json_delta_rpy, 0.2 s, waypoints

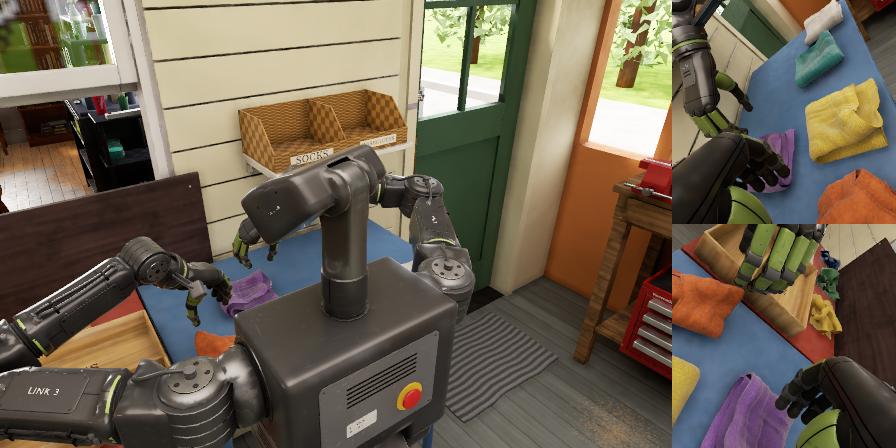R 499 -66 940, 19 -6 -98, 14 99 -3, 40, tips 15 19 124, 21 74 125, 4 74 125, -13 75 121, -27 76 109. L 376 101 941, 15 -2 -99, -40 92 -8, 60, tips 15 -9 124, 21 -84 125, 4 -84 125, -12 -85 121, -27 -87 109. Base. Camera -412 290 1536, 75 -48 -46, -55 -84 -2

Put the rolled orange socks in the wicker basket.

{"right": {"position": {"x": 16.3, "y": 27.1, "z": -14.1}, "rotation": {"roll": -1.1, "pitch": 0.1, "yaw": 3.5}, "thumb": {"thumb_x": 0.1, "thumb_y": -0.2, "thumb_z": 0.0}, "index": {"index_x": 0.0, "index_y": 0.1, "index_z": 0.0}, "middle": {"middle_x": 0.0, "middle_y": 0.1, "middle_z": 0.0}, "ring": {"ring_x": 0.1, "ring_y": -0.5, "ring_z": -0.1}, "little": {"little_x": 0.1, "little_y": 0.2, "little_z": 0.0}}, "left": {"position": {"x": -9.1, "y": 7.6, "z": -6.0}, "rotation": {"roll": -1.8, "pitch": 0.4, "yaw": 1.0}, "thumb": {"thumb_x": 0.1, "thumb_y": 0.0, "thumb_z": 0.0}, "index": {"index_x": 0.0, "index_y": -0.2, "index_z": 0.0}, "middle": {"middle_x": 0.1, "middle_y": 0.2, "middle_z": -0.1}, "ring": {"ring_x": 0.0, "ring_y": -0.1, "ring_z": 0.0}}}
